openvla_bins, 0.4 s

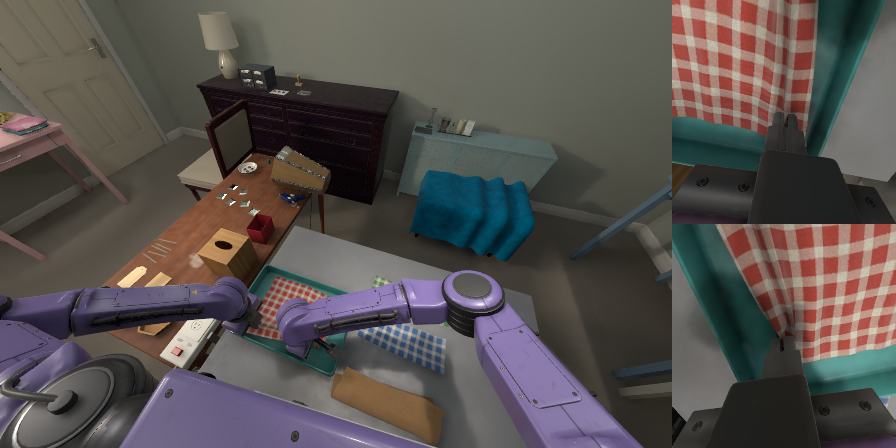R -76 333 634, 3 61 79, 35 -74 57, 3. L -242 295 667, 2 62 79, -35 74 -57, 3. Base. Camera 730, 0 -66 -75

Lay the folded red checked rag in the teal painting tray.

128 127 128 128 128 128 46 129 128 128 128 128 128 24 128 128 128
